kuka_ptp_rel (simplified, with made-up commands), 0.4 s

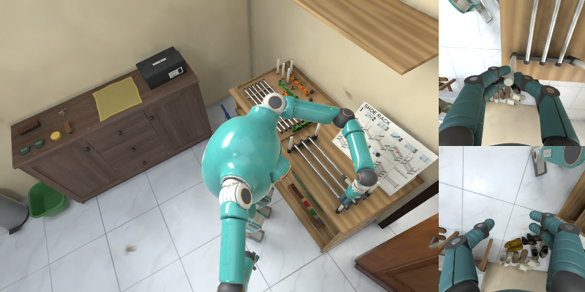R joints 51 86 -118 124 13 -34 26, 124 -393 636, -1 2 -100, 34 94 2, 59, tips 0 -39 145, 12 37 146, -12 37 146. L joints 89 33 -68 86 -96 88 119, 479 14 884, -5 -6 -100, 65 76 -8, 4, tips 0 11 145, 12 -10 147, -12 -11 146. Torso joints 462. Base. Camera 245 -548 2115, -32 45 -84, 91 38 -14

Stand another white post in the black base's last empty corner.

R: GRIP(59.7)
L: PTP_REL {A1 -0.75, A2 -0.39, A3 -0.51, A4 -0.42, A5 -0.75, A6 -0.80, A7 -0.25}
L: GRIP(0.0)
